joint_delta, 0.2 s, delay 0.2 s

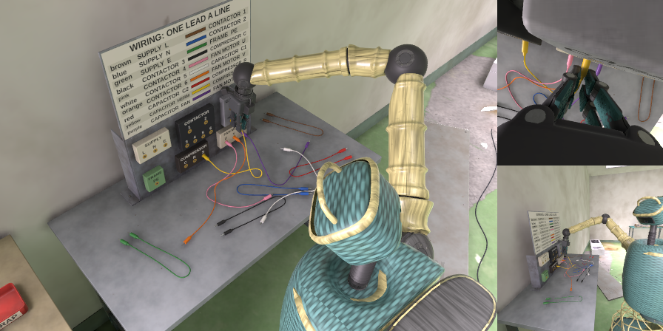R joints 138 36 42 99 -60 -65 38, 795 -226 163, 18 2 -98, 9 -100 0, 10. Torso joints 457. Base. Camera -189 483 1193, 55 -42 -72, -61 -79 0

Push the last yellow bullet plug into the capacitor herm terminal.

R501499500501501499502510 B500500500
